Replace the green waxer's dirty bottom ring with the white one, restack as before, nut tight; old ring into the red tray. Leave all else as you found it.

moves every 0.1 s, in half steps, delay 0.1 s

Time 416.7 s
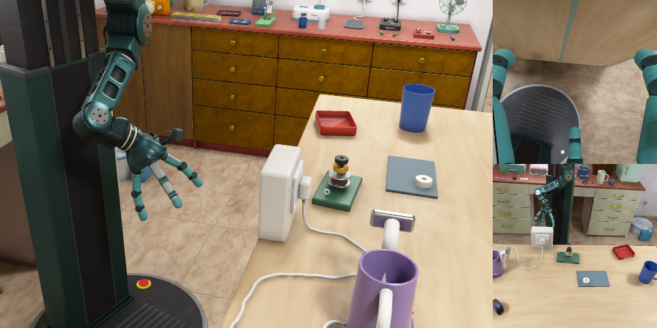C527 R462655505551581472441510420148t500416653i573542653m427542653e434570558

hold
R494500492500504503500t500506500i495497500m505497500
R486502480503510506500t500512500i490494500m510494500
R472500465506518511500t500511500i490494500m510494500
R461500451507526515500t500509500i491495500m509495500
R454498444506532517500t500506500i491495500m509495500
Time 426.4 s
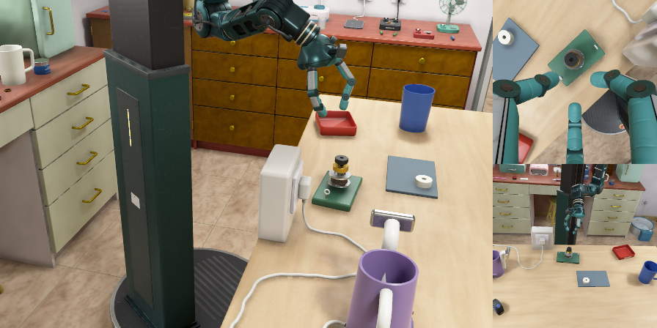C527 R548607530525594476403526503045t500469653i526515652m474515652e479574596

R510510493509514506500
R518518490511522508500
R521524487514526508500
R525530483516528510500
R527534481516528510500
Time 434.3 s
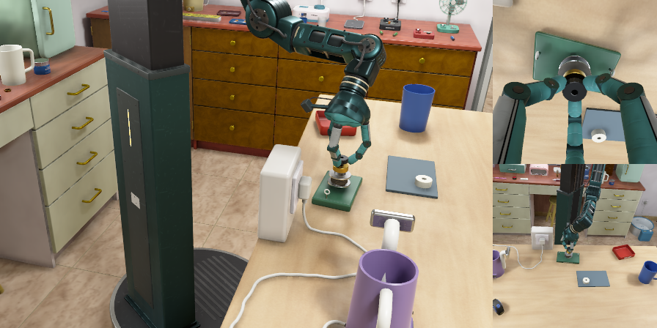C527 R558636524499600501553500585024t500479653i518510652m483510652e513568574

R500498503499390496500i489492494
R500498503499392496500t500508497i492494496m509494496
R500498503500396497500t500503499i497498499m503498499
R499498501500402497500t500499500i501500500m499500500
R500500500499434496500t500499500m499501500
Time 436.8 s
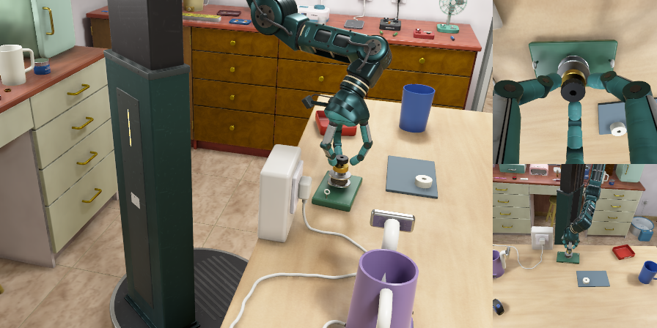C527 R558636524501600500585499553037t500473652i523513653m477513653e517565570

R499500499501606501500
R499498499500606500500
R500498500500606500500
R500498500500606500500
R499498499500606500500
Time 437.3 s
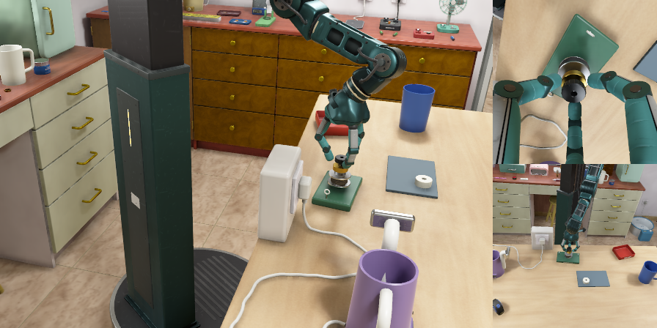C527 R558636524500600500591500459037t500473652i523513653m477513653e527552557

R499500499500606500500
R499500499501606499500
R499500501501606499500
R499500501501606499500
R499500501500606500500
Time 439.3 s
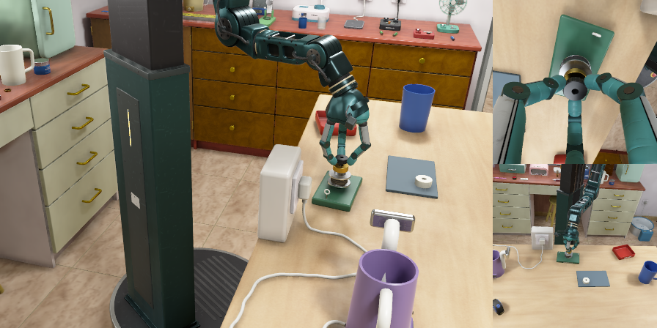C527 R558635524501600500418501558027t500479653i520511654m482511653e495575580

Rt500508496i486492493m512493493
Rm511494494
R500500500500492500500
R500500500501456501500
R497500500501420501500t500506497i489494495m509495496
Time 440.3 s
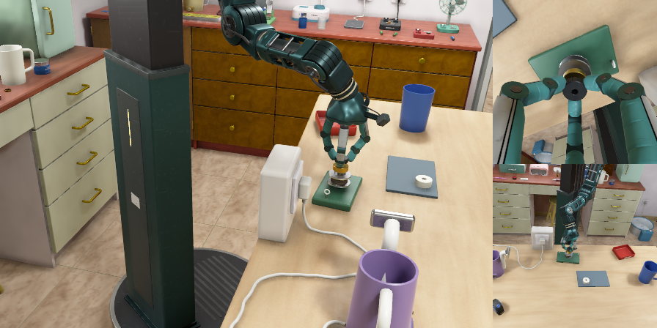C527 R557635524500600500407500463025t500479652i518510653m483510652e499571570

R500500500500390500500m511494495
R500498500500390500500m511494495
R500498500501388501500
R500498500501390501500
R500498500501390501500
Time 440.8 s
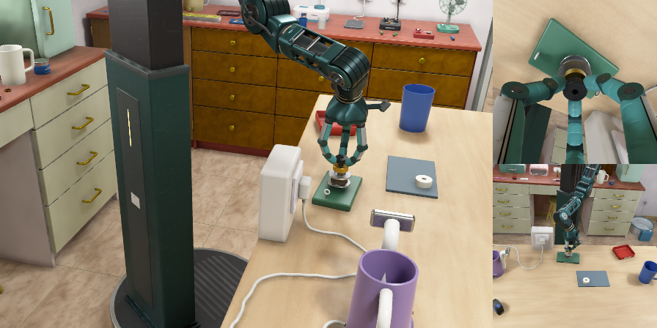C527 R557635524500600500482500402024t500479652i518510653m483510652e512561556

R501498501500390500500
R501498501500390500500
R501498501500392500500
R501498501500390500500
R500498503500390500500
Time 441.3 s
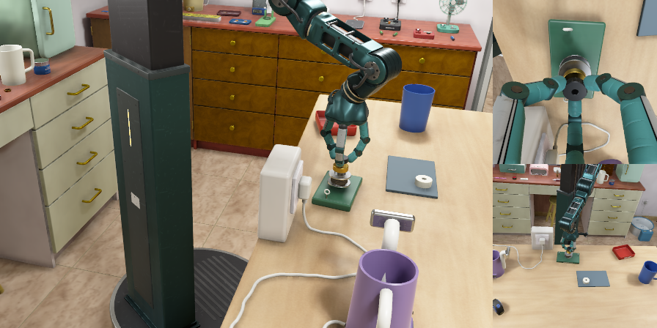C527 R558635524500600500573500432024t500479652i518510653m483510652e526549551

R500500503499390501500
R500500503499390501500
R500500503499390499500
R499500501499390499500
R499498501499390499500
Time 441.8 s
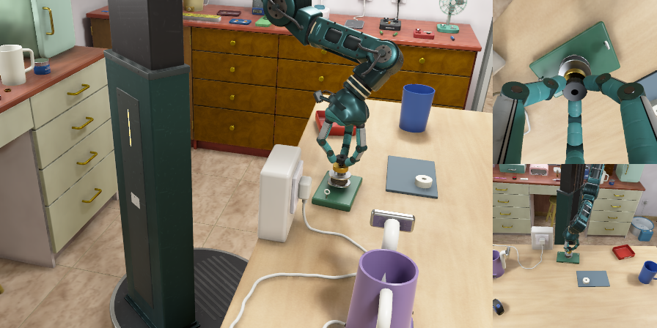C527 R558635524500600500597500525024t500479652i518510653m483510652e524558563

R499498501500390500500
R499500501499390499500
R499500501499390499500
R497498503499388499500
R499498501500390497500
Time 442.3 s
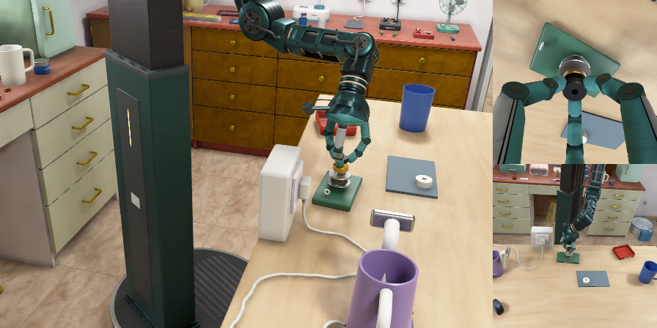C527 R558635524499600500530500595024t500479652i518510653m483510652e510569575

R499500501500390497500t500506498i491495496m509496496
R499498501500394497500t500502499i497498499m504498499
R497498500500398497500t500499500i501500500m499500500
R499498499499428496500t500499500i501501500m499501500
Rt500499500i502501500m498501500
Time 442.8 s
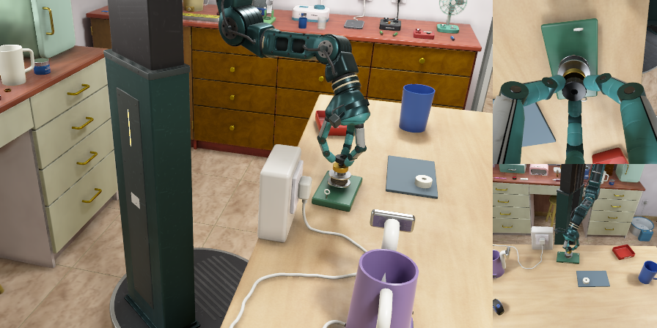C527 R557635524498600500440499580027t500478652i518511653m481511653e498574580

R501500501501524496500t500498500i502501500
R500500503501568499500t500496500i504502500m497502500
R501500501501594499500m498501500
R503500500500604500500t500499500m497502500
R503500500500610500500
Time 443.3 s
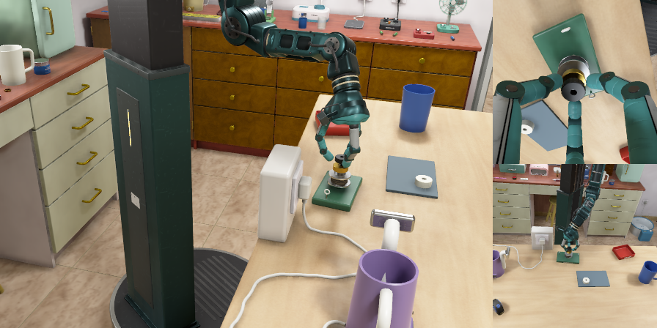C527 R557635524500600501480500598035t500474652i522513653m478513653e499574580

R501498499500610500500t500499500
R501498499500610500500t500499500
R501500499500610500500
R501500499500610500500
R500500500501610501500
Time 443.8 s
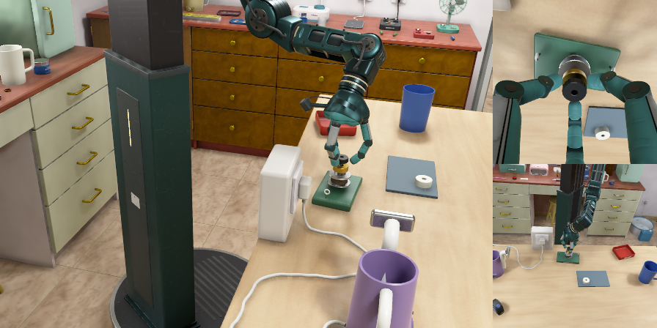C527 R558635524501600500572500569037t500473652i523513653m477513653e514567573

R500498500501610501500
R500498500501608501500
R499498499500610500500
R499500499500610500500
R499500499500610500500
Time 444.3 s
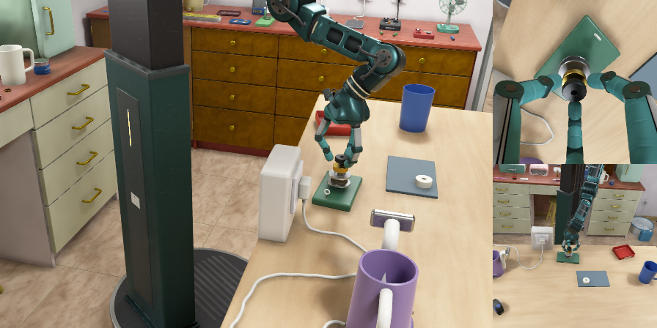C527 R558635524500600500597500475037t500473652i523513653m477513653e526554559

R499498499500610500500
R499498499500610500500
R500500500501608499500
R499502501501610499500
R499500501501610499500
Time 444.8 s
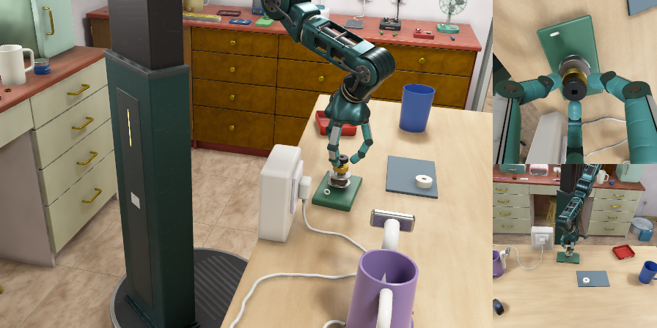C527 R558635524500600500531500405037t500473652i523513653m477513653e522552551

R499500501501608499500
R500500500500608500500
R497500500500610500500
R499500501500610500500
R499500501500610500500
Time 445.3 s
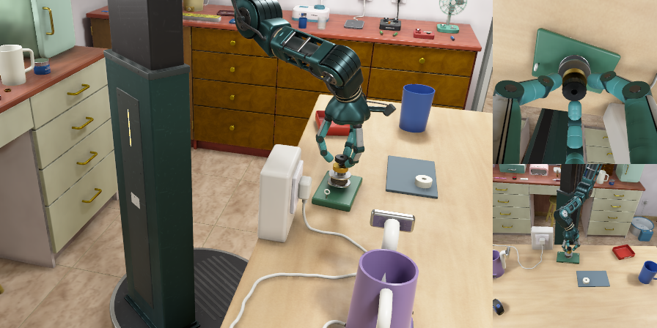C527 R557635524499600500436500423037t500473652i523513653m477513653e508565560

R499500501499610499500
R499500501499608499500
R500502503500610500500
R501500501500608500500t500505500i495497500m506497500
R501500501499602499500
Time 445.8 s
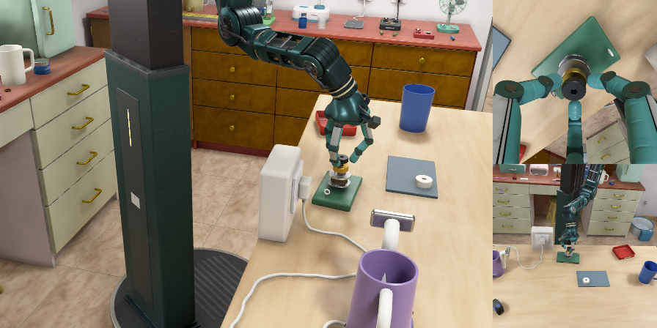C527 R557635524499600501401499513037t500473652i523513653m477513653e497573574

R501500501499584499500t500505500i495497499m506497499
R501500501499546499500t500505500i495497499m506497499
R500500500499516499500t500501499i498499499m503498499
R500500500t500504498i493496497m507496497
Rt500507497i489494495m511494495
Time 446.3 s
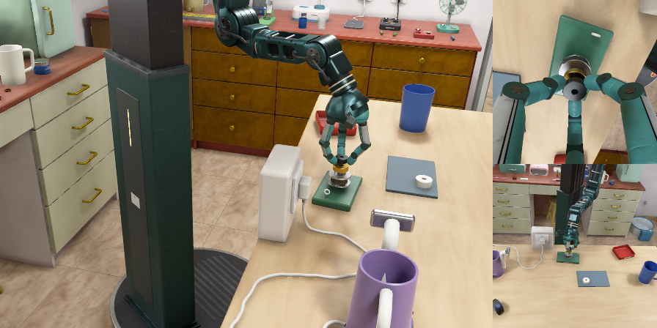C527 R558635524501600499418501558027t500478653i519511653m482511653e495575580

R500500500501484501500t500509496i488493494m513493493
R500502500501448501500m512493494
R500502500501414501500
R500502500500398500500
R500502500500392500500
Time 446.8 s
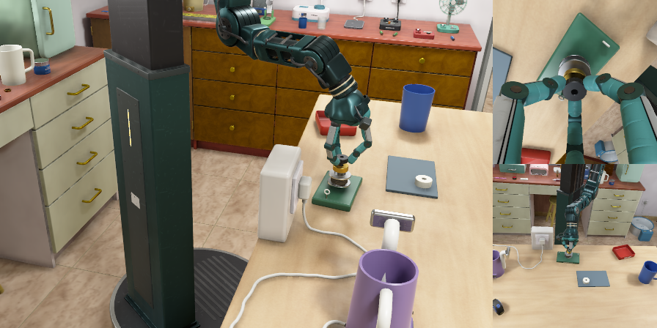C527 R557635524499600500402499518024t500479652i518510652m483510652e496574577

R500502500500390500500
R500502500500390500500
R500502500500390500500
R500500500501388501500
R500500500501390501500
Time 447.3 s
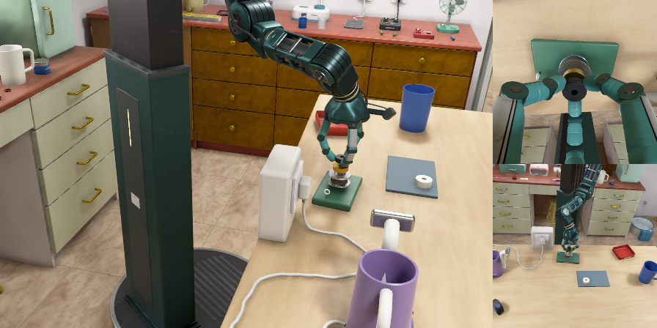C527 R557635524500600499432500427024t500479652i518510652m483510652e504568564

R501502501501390501500
R501502501500390500500
R501500501500390500500
R501500501500390500500
R500502503501390501500
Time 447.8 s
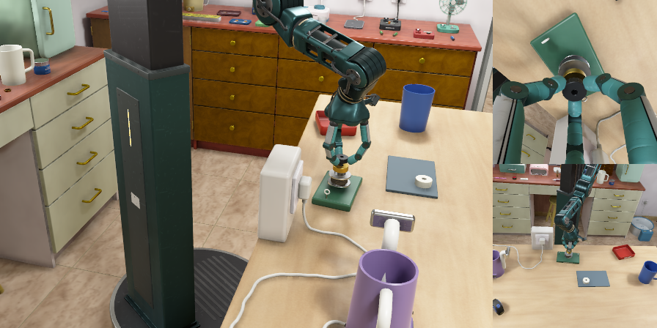C527 R558635524500600500526500403024t500479652i518510652m483510652e518555552

R500500503499390501500
R500500503499390501500
R500502503500390500500
R499502501500390500500
R499502501499390499500
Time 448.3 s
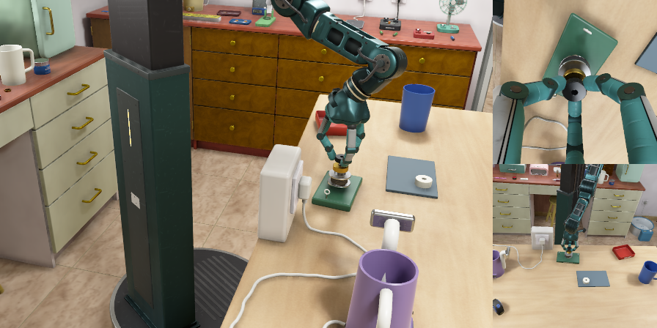C527 R558635524500600501595500470024t500479652i518510652m483510653e527551555

R500502503497390500500
R500500503497390500500
R499502501499390499500
R499502501499390499500
R499500501499388499500
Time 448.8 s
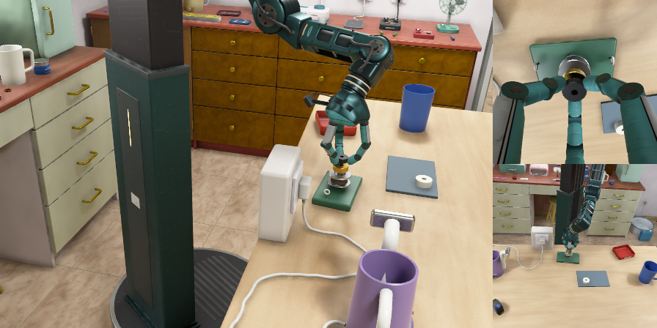C527 R558635524500600501577500564024t500479652i517510652m483510652e518564569

R499500501499388499500
R499500501499388499500
R499500501500390497500
R499500501500390497500t500506498i492496497m508495496
R499500501499394496500t500502499i498499499m502499499
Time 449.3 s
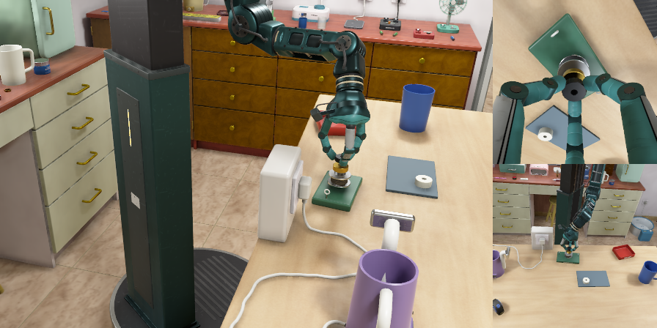C527 R558635524499600501487499599024t500479652i517510652m483510652e503572578

R500500500499402496500t500499500i501500500m499500500
R500500500499438496500t500499500i501501500m499501500
R501500499499480496500t500498500i502501500m498501500
R501500501500532497500t500498500i502501500m498501500
R501500501501574499500t500497500i503502500m497502500
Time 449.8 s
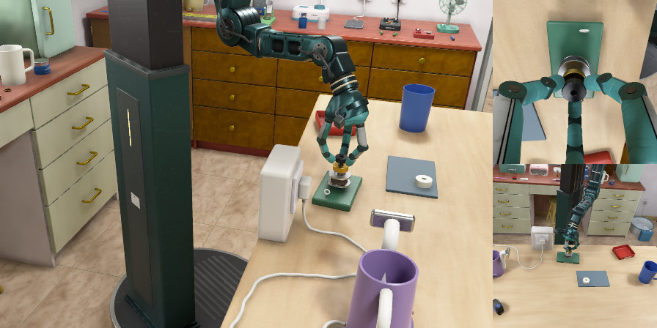C527 R557635524500600500438500579029t500476652i519511652m480511653e496575580

R503500500500598500500t500498500m498501500
R503498500500606500500
R503498500499608499500i502501500m498501500
R501500499499610499500
R501500499500610500500
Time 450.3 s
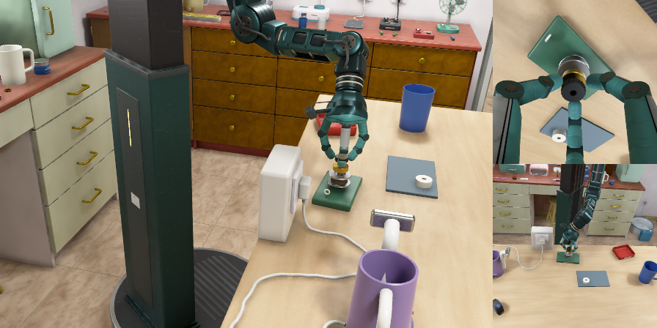C527 R557635524500600500524500597035t500474652i522513652m478513653e505572578

R501498499501610501500
R501498499501610501500
R501500499500610500500
R500500500500610500500
R500500500501610501500t500499500
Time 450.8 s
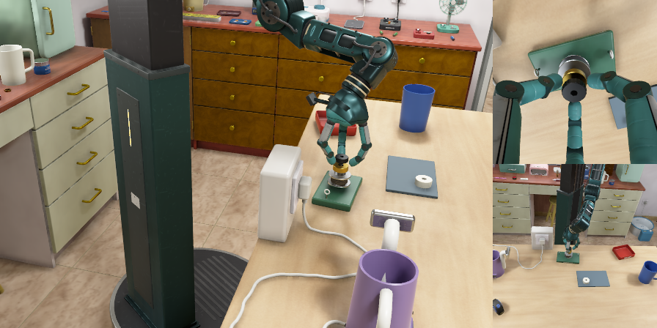C527 R558635524500600499595500531036t500474652i523513652m477513653e520562567

R499498499501610501500
R499498499500608500500
R499500499500608500500
R499500499500610500500
R499500499501610499500
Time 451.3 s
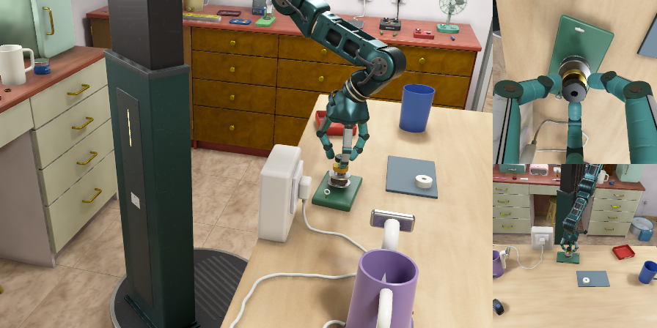C527 R558635524500600500578500437037t500473652i523513652m477513653e527549554

R497500500501610499500
R499500501500610500500
R499500501500610500500
R499500501501610499500
R499500501501610499500
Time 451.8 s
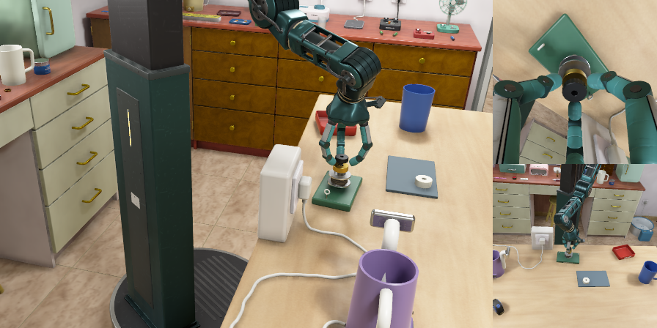C527 R558635524499600500487500401037t500473652i523513652m477513653e516557553

R499500501500608500500
R499500501500608500500
R499500501499610499500
R499500501499610499500
R499500501500608500500
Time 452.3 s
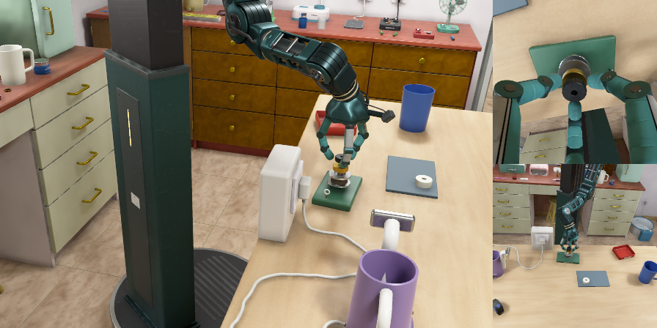C527 R558635524500600500409500458037t500473652i523513652m477513653e502569566

R499500501500610500500i499500500m502499499
R501500501500608500500t500504500i496498500m505497499
R501500501499602499500m505497500
R503500500499578499500t500504500i496498500
R501500501499538499500t500504500i496498500m504498500
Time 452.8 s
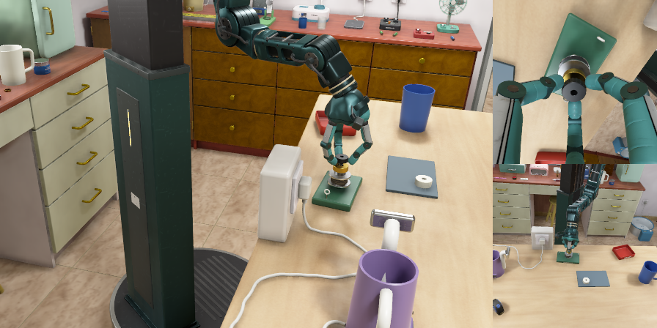C527 R557635524500600500413500549030t500476652i520512652m481511652e496574578

R501500501t500504500i496498500m501500500
R500500500500502500500t500499500i499499499m502499499
Rt500503498i495497497m506497497
Rt500506497i491495495m510494495
R501502501500478500500t500509497i489493495m513493494
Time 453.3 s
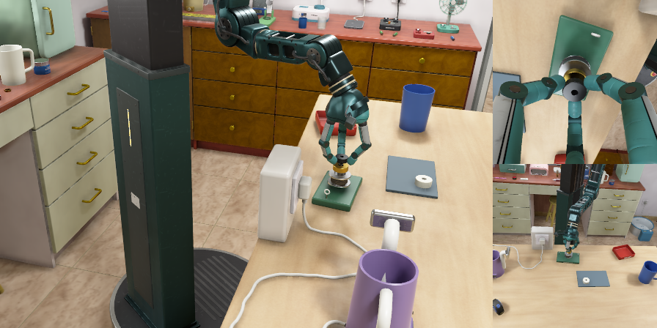C527 R558635524500600500419500558027t500478652i518511652m481511653e495575580

R499500501501438501500t500508497
R499500501501410501500m511494495
R500500500500396500500
R500500500500390500500
R500500500500388500500
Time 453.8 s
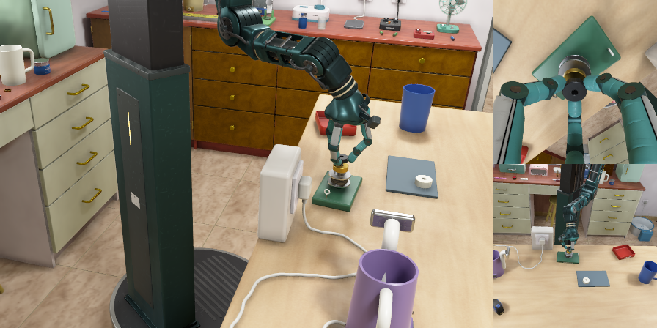C527 R557635524500600500400500494025t500479652i518510652m483510652e497573575

R500500500501390499500
R500500500501390499500
R500500500500390500500
R500500500500390503500
R500500500500390503500
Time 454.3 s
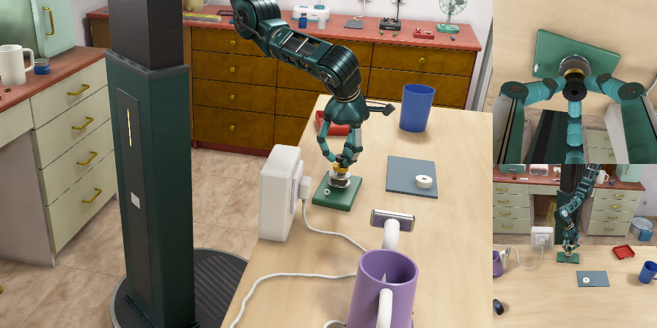C527 R557635524500600500452500412025t500479652i518510652m483510652e507565560

R500500500501390501500
R501500501500390500500
R501500501500392500500
R500500503500390500500
R500500503500390500500
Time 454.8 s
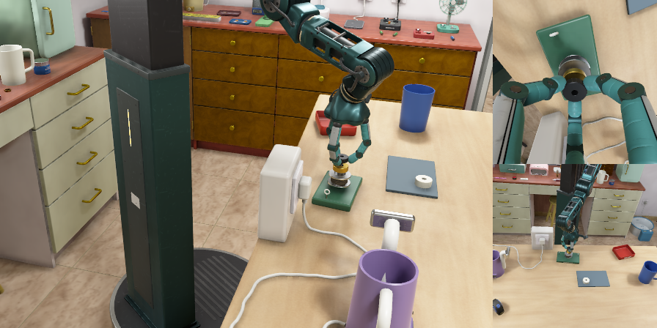C527 R558635524500600500548500412025t500479652i518510652m483510652e522552551

R500500503501390501500
R500500503499390501500
R499500501499390501500
R499500501500390500500
R499500501500390500500
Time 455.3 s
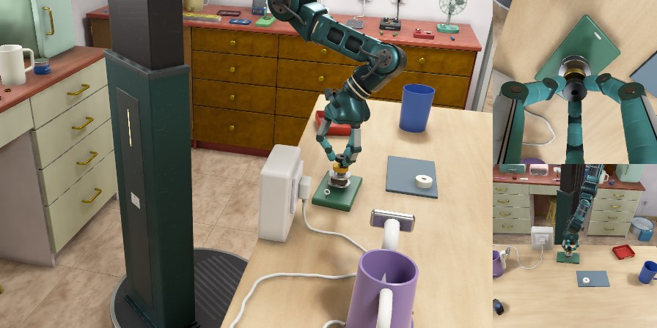C527 R558635524500600500600500494025t500479652i518510652m482510652e526554559

R499500501499390499500
R499500501499390499500
R499500501499390499500
R499500501499388499500
R499500501499390499500
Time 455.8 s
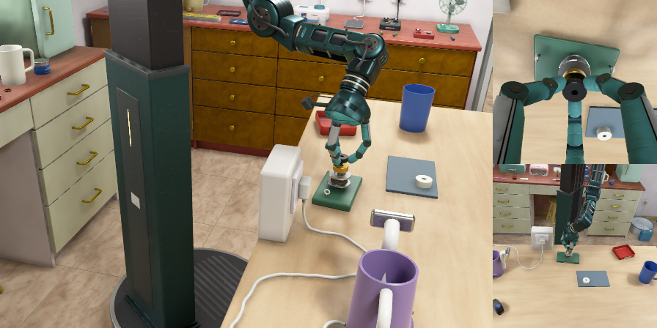C527 R558635524499600501559500581025t500479652i518510652m482510652e515566572

R499500501500390497500
R499500501500390497500
R499500501499390496500
R499500501499394496500
R500498500500408497500
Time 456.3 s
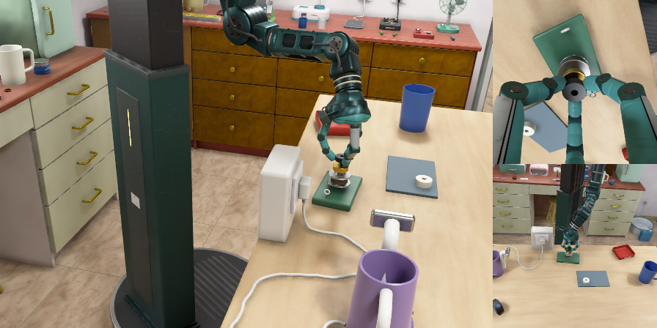C527 R558635524499600500464499593025t500479652i518510652m482510652e500574580

R500498500500446497500
R500498500500480497500
hold
R500498500500500497500
hold
